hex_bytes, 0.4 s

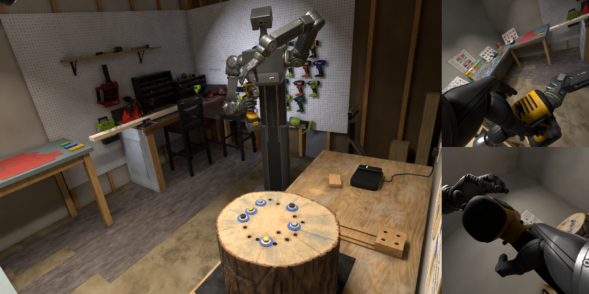R 161 336 1423, 94 -22 -25, -29 -20 -94, 29, tips 29 20 94, 18 84 100, 5 38 76, -8 29 69, -25 42 67. L 122 236 1422, -2 98 17, 99 0 13, 69, tips 13 0 106, 17 -79 107, 4 -84 105, -10 -86 102, -23 -85 87. Base. Camera 1566, -5 38 92, 99 12 0

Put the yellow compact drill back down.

800800800800800800D328008008008008008008008008008008008008008008007CF7FF91580080080002F800800800800800800800800800800800800800800800800800800
